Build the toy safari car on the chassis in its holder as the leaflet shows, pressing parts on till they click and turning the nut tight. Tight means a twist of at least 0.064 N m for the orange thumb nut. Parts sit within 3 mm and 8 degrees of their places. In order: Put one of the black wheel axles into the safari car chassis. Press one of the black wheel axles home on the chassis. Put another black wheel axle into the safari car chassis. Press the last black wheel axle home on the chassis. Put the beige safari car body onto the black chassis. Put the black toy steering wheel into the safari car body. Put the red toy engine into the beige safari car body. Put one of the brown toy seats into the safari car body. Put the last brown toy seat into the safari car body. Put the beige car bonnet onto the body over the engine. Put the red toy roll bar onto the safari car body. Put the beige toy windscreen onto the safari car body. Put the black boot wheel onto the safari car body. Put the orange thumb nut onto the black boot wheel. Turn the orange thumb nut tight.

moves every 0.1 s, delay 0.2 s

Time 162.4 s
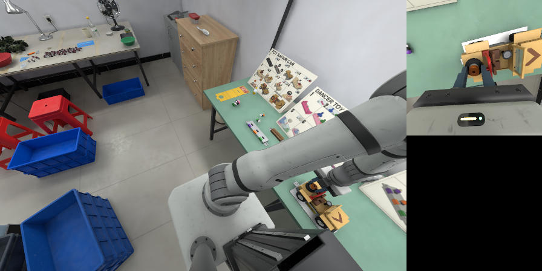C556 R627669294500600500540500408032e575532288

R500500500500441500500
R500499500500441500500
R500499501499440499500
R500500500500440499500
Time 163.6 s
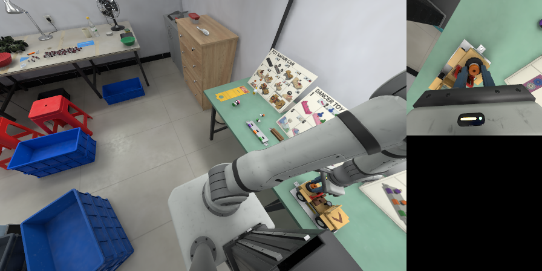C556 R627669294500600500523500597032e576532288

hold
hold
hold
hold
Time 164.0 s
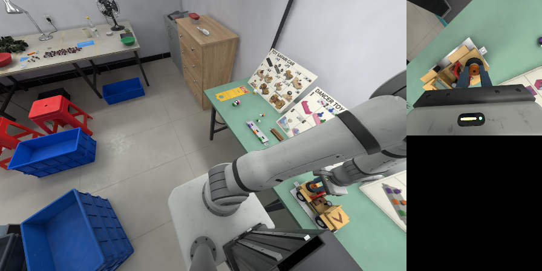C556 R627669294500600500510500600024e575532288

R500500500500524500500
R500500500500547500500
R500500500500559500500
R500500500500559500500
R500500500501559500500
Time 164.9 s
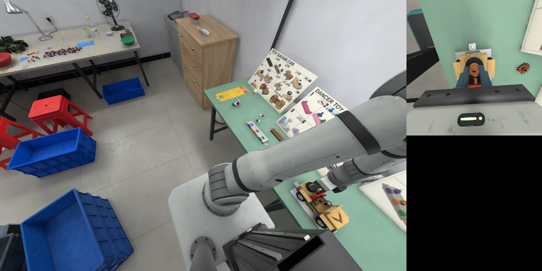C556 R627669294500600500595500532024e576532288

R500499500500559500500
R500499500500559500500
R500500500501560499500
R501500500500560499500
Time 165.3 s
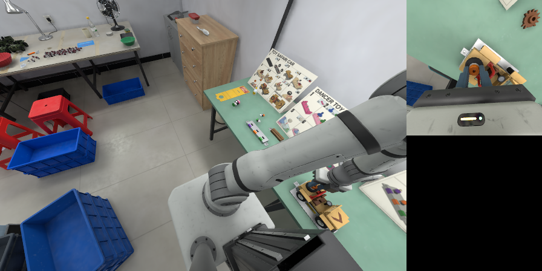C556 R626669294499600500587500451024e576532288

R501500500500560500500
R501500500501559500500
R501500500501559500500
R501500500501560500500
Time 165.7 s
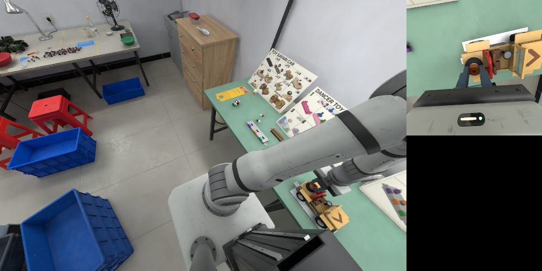C556 R626669294500600500522500402024e576532288

R501500500501560500500
R501500500500560499500
R501500499500559499500
R501500499501559500500
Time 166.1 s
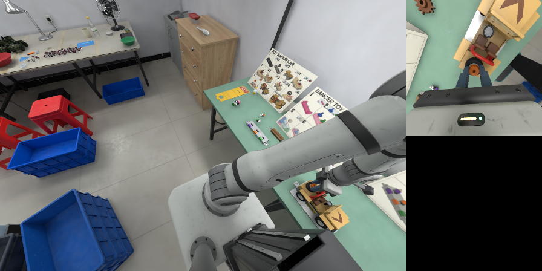C556 R626669294499600500442500418024e576532288

R501500499501560500500
R500500499500560499500
R500500499500559499500
R500500499500559500500
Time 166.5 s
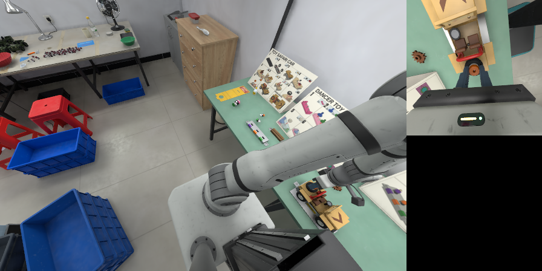C556 R627669294499600500401499489024e576532288

R500500499500560500500
R500500500500560500500
R500500500500556500510
R500500500500536500508
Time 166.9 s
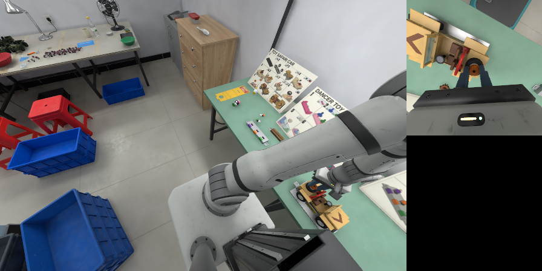C556 R626669294500600500425500566024e576532288

hold
R500499500500502500500
hold
hold
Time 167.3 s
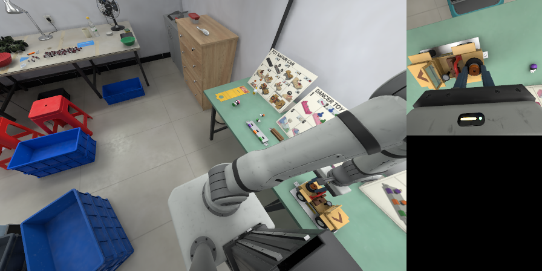C556 R627669294500600500469500595032e576532288

hold
R500500500500477500500
R500500500500454500500
R500500500500442500500
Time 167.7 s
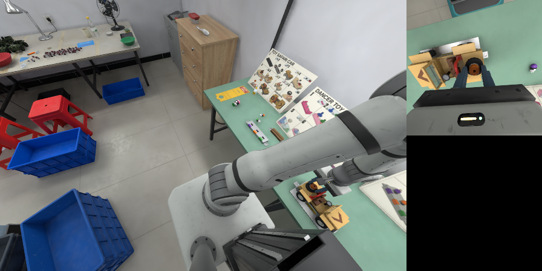C556 R627669294500600500467500594032e576532288

R500500500500441500500
R500500500500441500500
R500500500500441499500
R500500500500441499500
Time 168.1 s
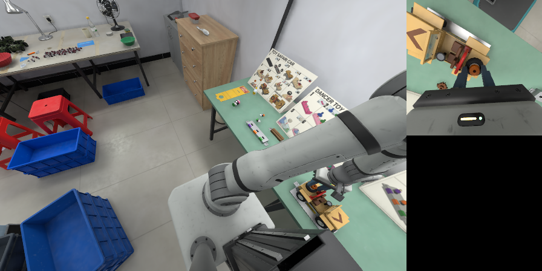C556 R627669294500600500409500542032e576532288

R500500500499441500500
R500500500499441500500
R500500501500441500500
R499500500500441500500
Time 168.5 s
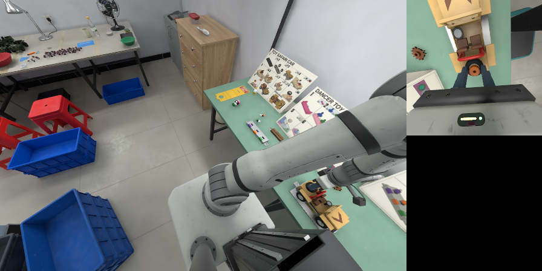C556 R627669294500600500408500461032e576532288

R500499500499441500500
R500500500499441500500
R500500500500441500500
R500500500500441500500
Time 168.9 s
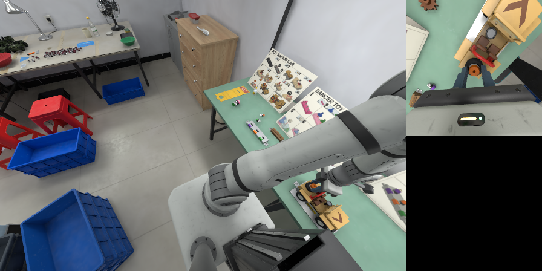C556 R626669294500600500457500410032e576532288

R500499500500441500500
R500500500499441500500
R500500500499445500500
R500500500500464500500
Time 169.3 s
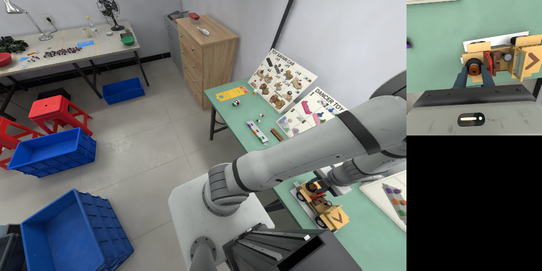C556 R627669294500600500547500412032e576532288

R500500500500485500500
hold
R500500500500500500492
hold
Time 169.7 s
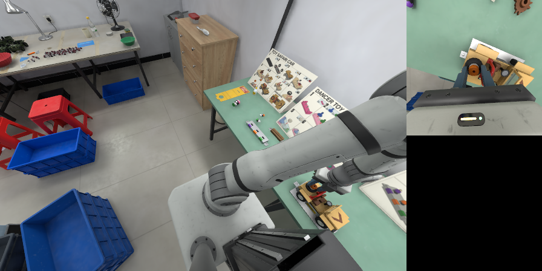C556 R627669294500600500579500439032e576532288

R500499500500500500492
hold
hold
hold
R500500500500500500492
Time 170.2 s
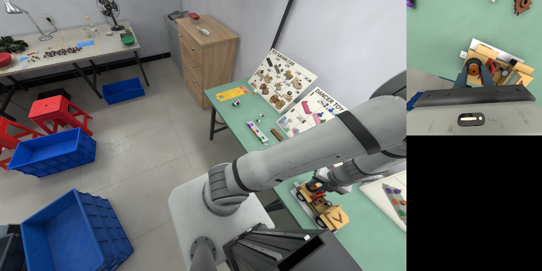C556 R627669294500600500579500439027e576532288

hold
R500500500500500500492
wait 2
R500500500500521500500
R500500500500543500500
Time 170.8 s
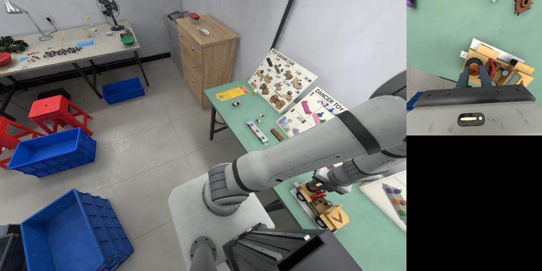C556 R627669294500600500579500439024e576532288

R500500500500554500500
R500500500500554500500
R500500500500553500500
R500500500501554500500
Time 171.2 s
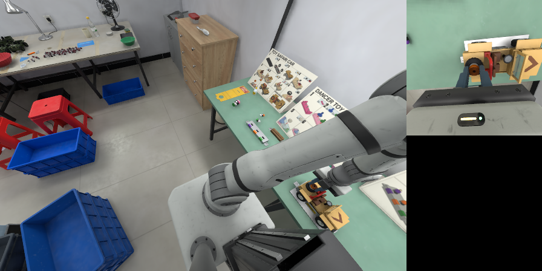C556 R627669294500600500543500410024e576532288

R500500500501554500500
R500500500500554500500
R500500500500554500500
R500500500501554500500
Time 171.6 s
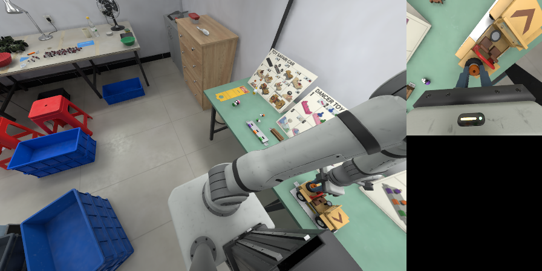C556 R627669294500600500469500405024e576532288

R500500500501554500500
R500500500500554500500
R500500500500554500500
R500500500500551500500
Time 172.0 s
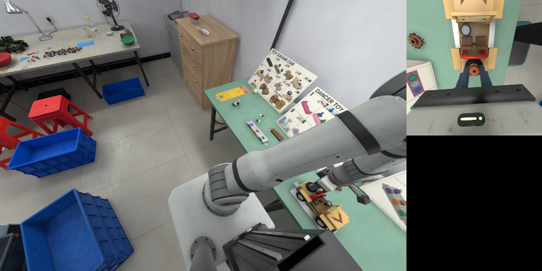C556 R627669294499600500408500460024e576532288

R500500500500534499500
hold
R500500500500503500500
hold
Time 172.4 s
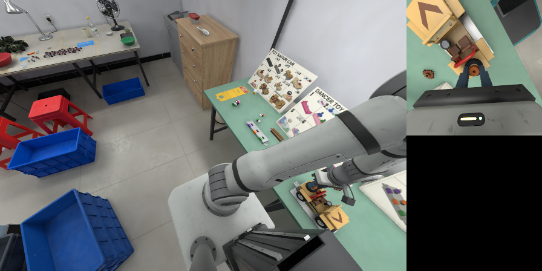C556 R626669294500600500401500516024e576532288

hold
R500500500500501500513
hold
hold
hold
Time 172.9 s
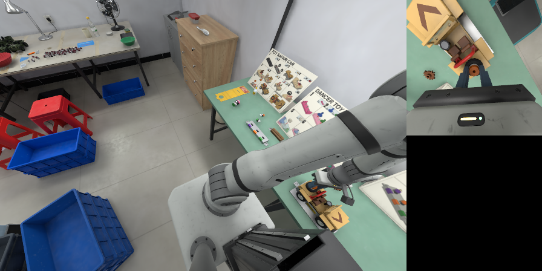C556 R627669294500600500401500517026e576532288

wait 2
R500492500
R500482500500500500540
R500467500500500500540
R498456500500500500540
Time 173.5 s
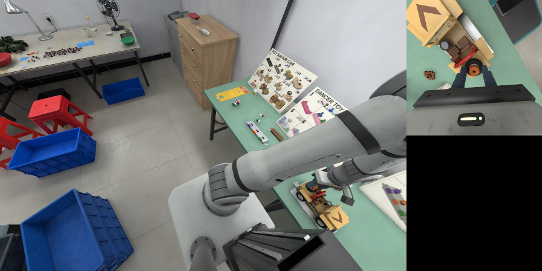C556 R626668294500600500402500517037e575532288

R492448500500500500534
R483448499
R472456498
R466467497
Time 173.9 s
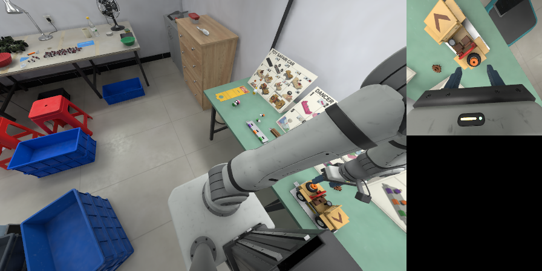C556 R626655294500600500402500517059e563524287

R469480497
R478490498
R489497499
hold
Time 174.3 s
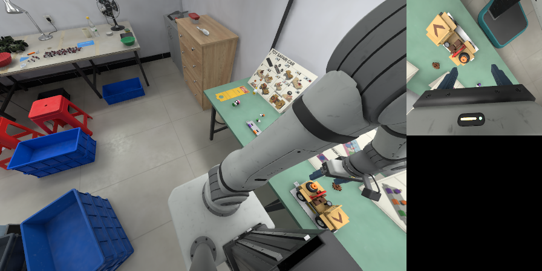C556 R614637292501600500402501517080e544517285

hold
R500500500
hold
hold
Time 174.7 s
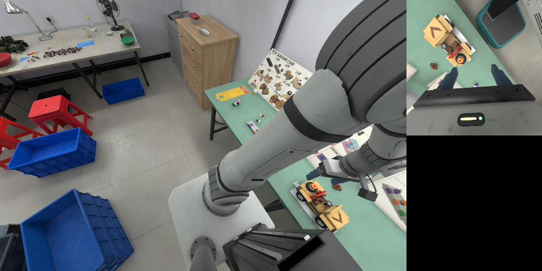C556 R611637292500600500402500517080e541516284

hold
hold
hold
hold
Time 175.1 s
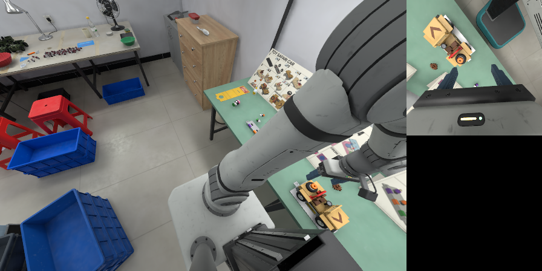C556 R611637292500600500402500517080e541516284

hold
hold
hold
hold
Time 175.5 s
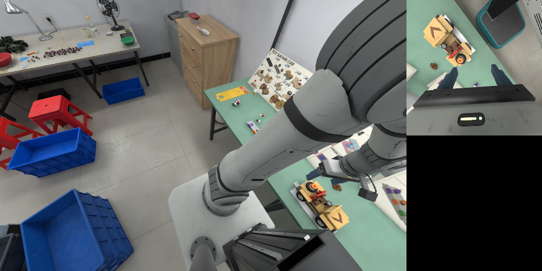C556 R611637292500600500402500517080e541516284

done
